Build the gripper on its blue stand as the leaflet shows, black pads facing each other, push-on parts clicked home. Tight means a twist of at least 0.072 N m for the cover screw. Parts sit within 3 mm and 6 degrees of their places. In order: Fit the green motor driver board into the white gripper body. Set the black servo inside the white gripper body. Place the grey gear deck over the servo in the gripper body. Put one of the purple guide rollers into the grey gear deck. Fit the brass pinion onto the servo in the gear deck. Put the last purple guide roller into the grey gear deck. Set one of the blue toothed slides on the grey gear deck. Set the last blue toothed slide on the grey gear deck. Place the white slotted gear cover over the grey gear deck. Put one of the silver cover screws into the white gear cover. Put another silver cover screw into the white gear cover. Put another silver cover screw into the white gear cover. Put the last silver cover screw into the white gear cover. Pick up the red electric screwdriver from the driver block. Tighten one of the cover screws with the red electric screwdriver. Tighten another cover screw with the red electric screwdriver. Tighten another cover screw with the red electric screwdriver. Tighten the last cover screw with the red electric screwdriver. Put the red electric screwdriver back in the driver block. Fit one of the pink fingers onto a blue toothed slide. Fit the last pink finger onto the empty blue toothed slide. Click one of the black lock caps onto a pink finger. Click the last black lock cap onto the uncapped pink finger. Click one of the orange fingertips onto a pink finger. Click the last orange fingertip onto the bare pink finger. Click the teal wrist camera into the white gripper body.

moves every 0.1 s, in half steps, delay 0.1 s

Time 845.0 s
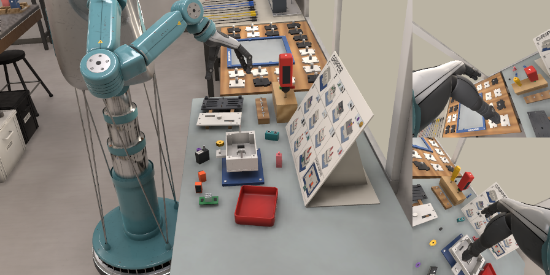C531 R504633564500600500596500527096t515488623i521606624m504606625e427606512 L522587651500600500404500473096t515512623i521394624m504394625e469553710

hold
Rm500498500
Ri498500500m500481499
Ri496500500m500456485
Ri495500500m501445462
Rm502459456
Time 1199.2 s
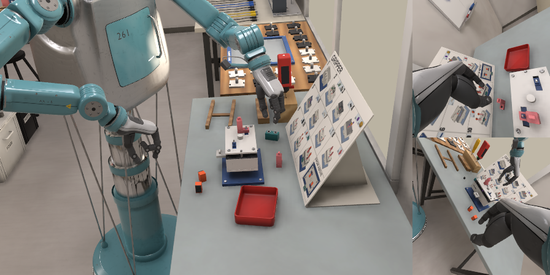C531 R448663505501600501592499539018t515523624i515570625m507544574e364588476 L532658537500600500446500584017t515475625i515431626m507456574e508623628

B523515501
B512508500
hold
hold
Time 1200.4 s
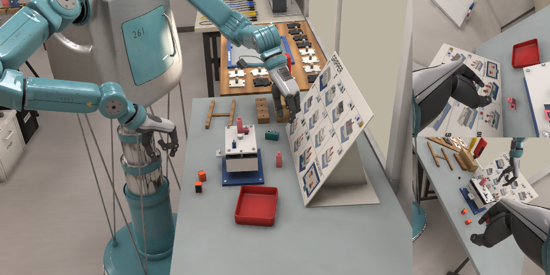C531 R457663505500600501592500539018t515523624i515570625m507544574e372588476 L541661538500600500452500588017t515475625i515431626m507456574e515623630

L489532499500532500500
L489534499500534500500
L489534499500536500500
L487534500500536500500
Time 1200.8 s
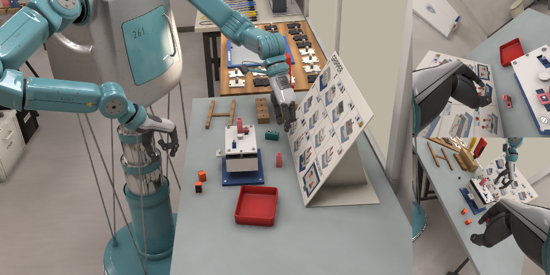C531 R457663505500600501592500539018t515523624i515570625m507544574e372588476 L539668538500600500475500597017t515475625i515431626m507456574e516623630

L489534499498534501500
L491534499498534501500
L492532500500534500500
L494530500500530500500
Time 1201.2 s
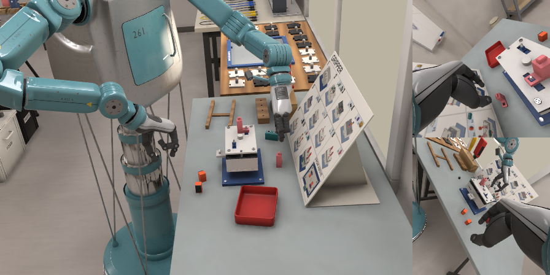C531 R457663505500600501592500539018t515523624i515570625m507544574e372588476 L537674538500600500497500600017t515475625i515431626m507456574e516623629

L496528499500526500500
L498524499500520500500
L500524500500512500500
L501524502
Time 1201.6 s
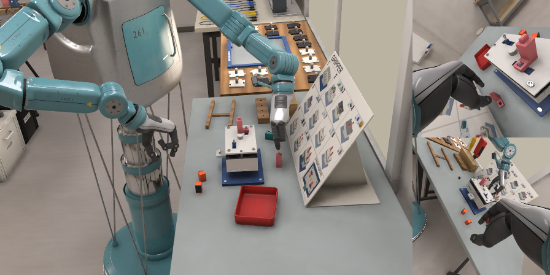C531 R457663505500600501592500539018t515523624i515570625m507544574e372588476 L536681538500600500518500598017t515475625i515431626m507456574e515622625

L498516501
hold
hold
hold
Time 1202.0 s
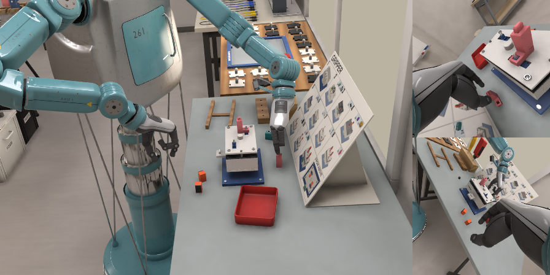C531 R457663505500600501592500539018t515523624i515570625m507544574e372588476 L536683538500600500519500598017t515475625i515431626m507456574e514623625

L502512501
L504526501
L502532499
L500532500
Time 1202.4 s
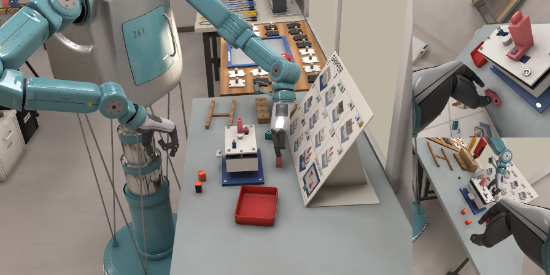C531 R457663505500600501592500539018t515523624i515570625m507544574e372589476 L537688538500600500518500598017t515475625i515431626m507456574e513623623

L500524500
L500514500
L500506500
hold
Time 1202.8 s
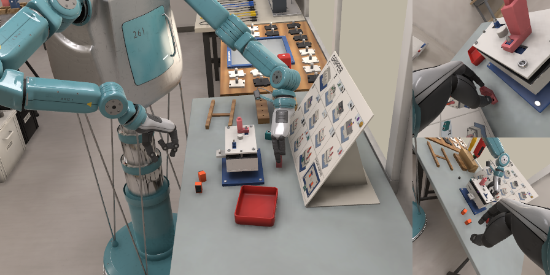C531 R457663505500600501592500539018t515523624i515570625m507544574e372588476 L537691538500600500518500598017t515475625i515431626m507456574e512624621

hold
Lt501496500i500504500
Lt500494500i500506500
Lt500494500i500506500
Lt500495500i500507500
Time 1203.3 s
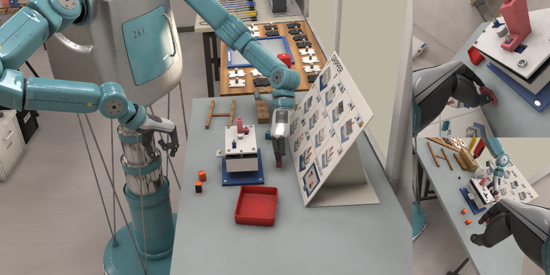C531 R457663505500600501592500539018t515523624i515570625m507544574e372588476 L537691538500600500518500598009t515470625i515436626m507456574e512624621

Lt500495500i500507500
Lt500495500i501507500
Lt501497499i501504499
Lt501493497i501507497m500500498
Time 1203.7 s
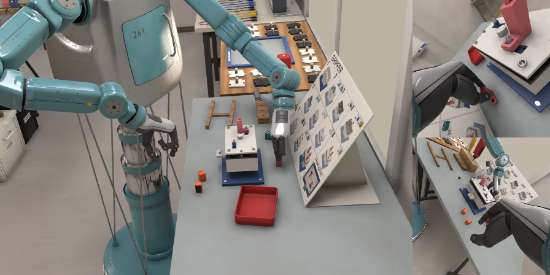C531 R457663505500600501592500539018t515523624i515570625m507544574e372588476 L537691538500600500518500598005t515468625i516440627m507456574e512624621

Lm500500497
Lt500491498i501509498m500500497
Lm500500497
hold
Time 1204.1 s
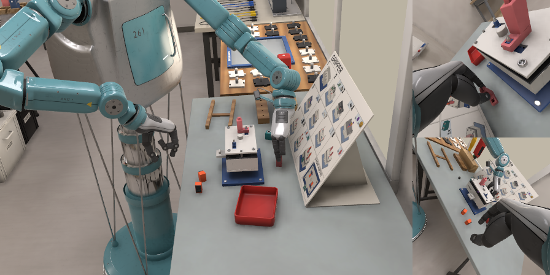C531 R457663505500600501592500539018t515523624i515570625m507544574e372588476 L537691538500600500518500598004t515467625i516441626m507456570e512624621

Lt501492498m500500497
L500496500
L500478500m500500497
L500458500500498500500
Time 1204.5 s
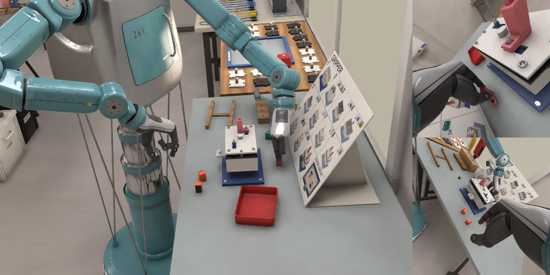C531 R457663505500600501592500539018t515523624i515570625m507544574e372589476 L537689538500600500518500598004t515467625i516441626m507456567e512623622

L500446500502488499500
L498446499502474499500
L495446497500466500500
L493448498500464500500e510500526
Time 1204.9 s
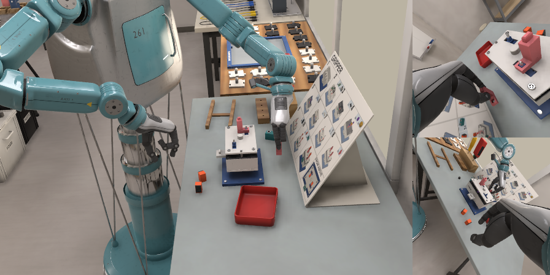C531 R457663505500600501592500539018t515523624i515570625m507544574e372588476 L536678538501600501502499600004t515467625i516441626m507456566e515623628

L491450497500464500500
L488452493500464500500
L485456492500462500500
L483458491500462500500
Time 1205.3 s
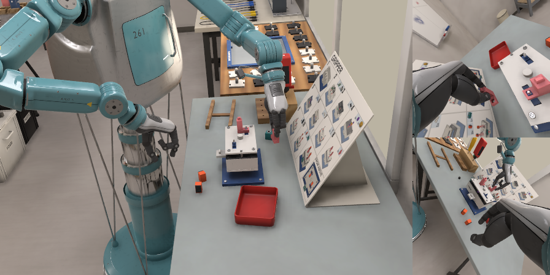C531 R457663505500600501592500539018t515523624i515570625m507544574e372589476 L534669537501600501479500598004t515467625i516441627m507456566e516624631

L481462491500462500500
L479464492500462500500
L476468491500464500500
L474472489500464500500
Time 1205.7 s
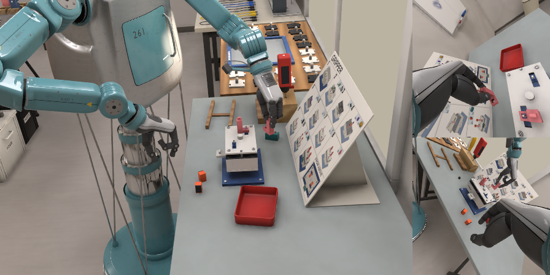C531 R457663505500600501592500539018t515523624i515570625m507544574e372589476 L529660535501600501450500586004t515467625i516441626m507456566e512626627

L472476492500462500500
L472478492500462500500
L470482490500464500500
L470486490500464500500
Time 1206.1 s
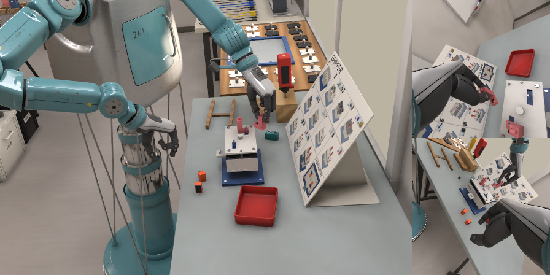C531 R457663505500600501592500539018t515523624i515570625m507544574e372589476 L523655533500600500428500569004t515467625i516441627m507456566e507628620

L470488490500464500500
L469490493502464499500e476496461
L469496493502462499500e482490464
L469500493500462500500e487486466
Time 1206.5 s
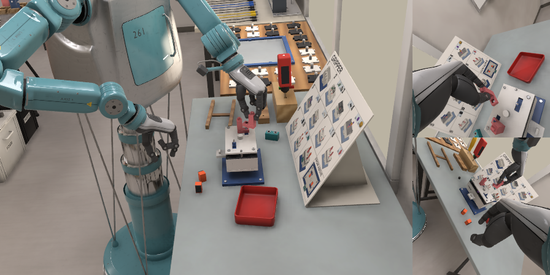C531 R457663505500600501592500539018t515523624i515570625m507544574e372588476 L516653532500600501412500547004t515467625i516441627m507456566e501627613

L470504492500464500500e488486468
L473508494500464500500e488486468
L478512496500466500500e489486470
L482516497500468500500e490486476
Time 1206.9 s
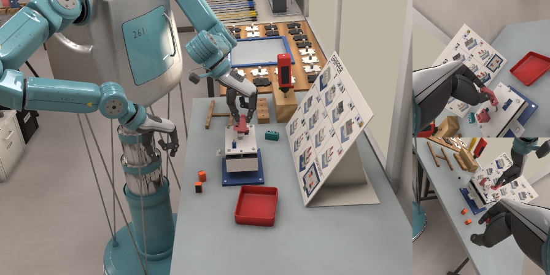C531 R457663505500600501592500539018t515523624i515570625m507544574e372589476 L511654530500600500403500524004t515467625i516441626m507456566e499625607

L487518498500472500500e494486479
L494516500500478500500e499488484
L498516501500486500500e501490491
L500516500500492500500e503494495
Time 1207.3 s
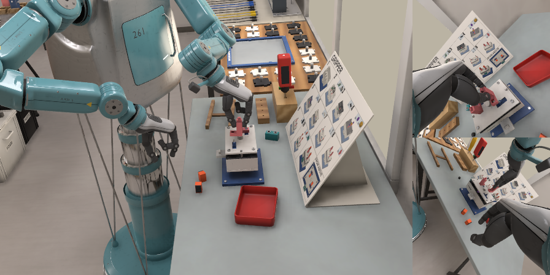C531 R457663505500600501592500539018t515523624i515570625m507544574e372589476 L509658530500600500400500506004t515467625i516441627m507456566e498622603

L500510500500496500500
hold
hold
L499502498499498496500
L501504496498496494500e500494494
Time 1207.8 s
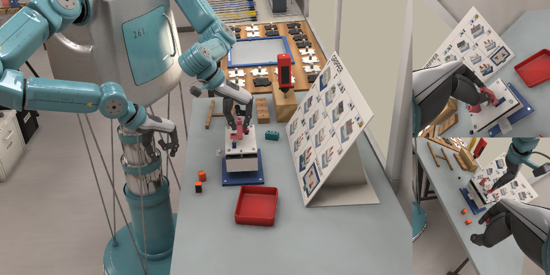C531 R457663505500600501592500539018t515523624i515570625m507544574e372589476 L509660530501600500400501503004t515467625i516441627m507456566e498621602

L501502496498496494500e503492495
hold
L500500500500500500500
hold
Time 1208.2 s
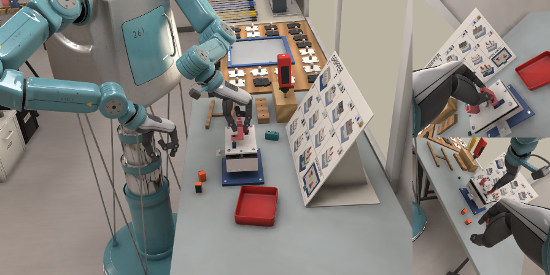C531 R457663505500600501592500539018t515523624i515570625m507544574e372588476 L509660530504600499400504501004t515467625i516441626m507456566e498620601

hold
L498500501
L499502502e506494500
Le508494500
L500500500501502502500
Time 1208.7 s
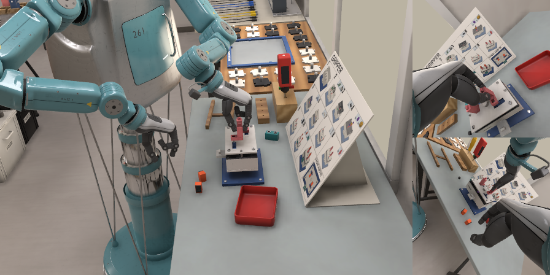C531 R457663505500600501592500539018t515523624i515570625m507544574e372588476 L509660530504600499400504501004t515467625i516441626m507456566e499620601

L500500500
hold
hold
L500500500501500498500
L499502498e505492496
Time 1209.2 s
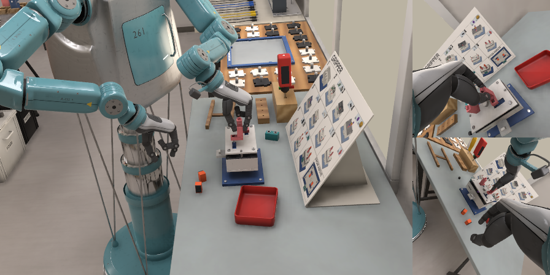C531 R457663505500600501592500539018t515523624i515570625m507544574e372588476 L509660530503600499400503502004t515467625i516441627m507456566e499620601

L499506498e508490498
L502508499e508492500
L500508500e506494500
L500508500e506494500
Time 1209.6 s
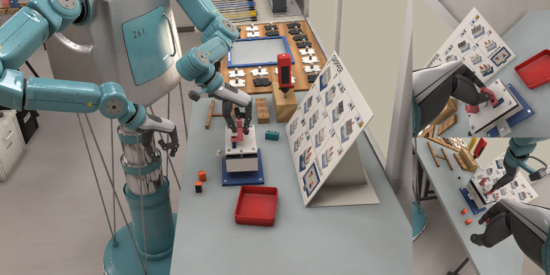C531 R457663505500600501592500539018t515523624i515570625m507544574e372589476 L509662530504600500400504502004t515467625i516441627m507456566e501618601

L500508500e506494500
L500506500e506492500
L500504500e506492498
L500504500e506492498
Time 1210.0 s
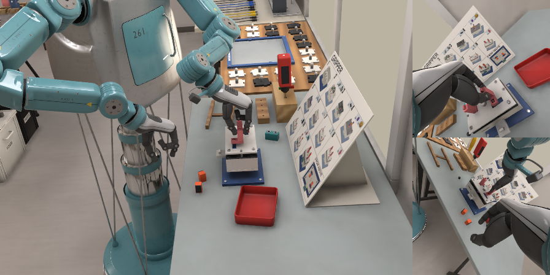C531 R457663505500600501592500539018t515523624i515570625m507544574e372588476 L509663530504600500400504502004t515467625i516441627m507456566e502616600

hold
hold
hold
L500504500
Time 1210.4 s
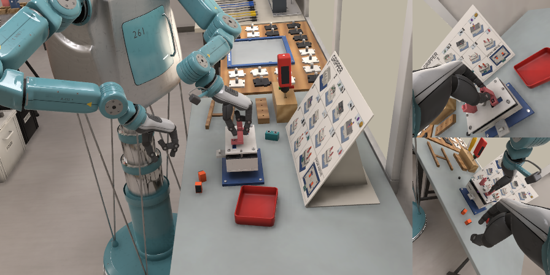C531 R457663505500600501592500539018t515523624i515570625m507544574e372588476 L509664530504600500400504502004t515467625i516441627m507456566e502616600

L500508500e506494498
L500508500e508490498
Lt501494499i501507498e508490498
L500502500t500498499i500502499
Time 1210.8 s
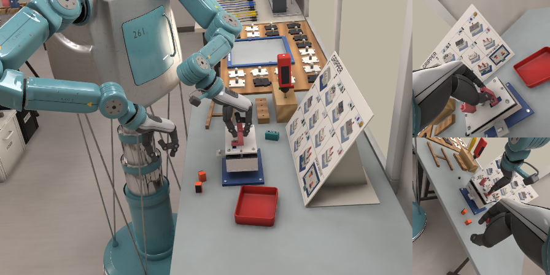C531 R457663505500600501592500539018t515523624i515570625m507544574e372589476 L509665530504600500400504502004t515467625i516441627m507456566e503615600

Lt500501500i500499500
Lt500501500i500498500
Lt500502500i500498500
Lt500502500i500498500
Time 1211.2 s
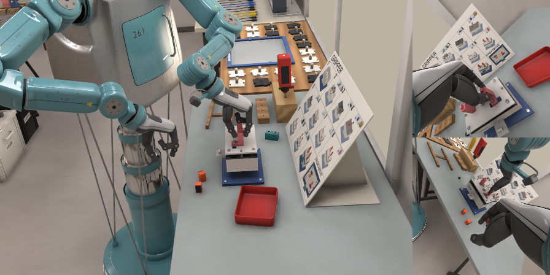C531 R457663505500600501592500539018t515523624i515570625m507544574e372589476 L509665530504600500400504502007t515469625i516439626m507456566e504614600

Lt500505500i499494500m500500501
Lt500503499i499494499m500500502
Lt500501499i499497499
Li500499499m500500502
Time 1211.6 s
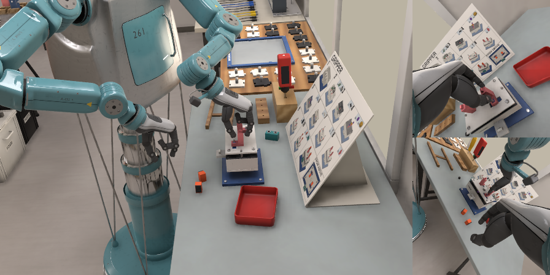C531 R457663505500600501592500539018t515523624i515570625m507544574e372589476 L509665530504600500400504502013t515473624i515434626m507456568e504614600

Lm499500502
hold
Li500501500m500500502
Lm500500502
Lm500500502
R501500498 L500496500m500500502
R510492484500492500500 L500476500m500500502e511482496
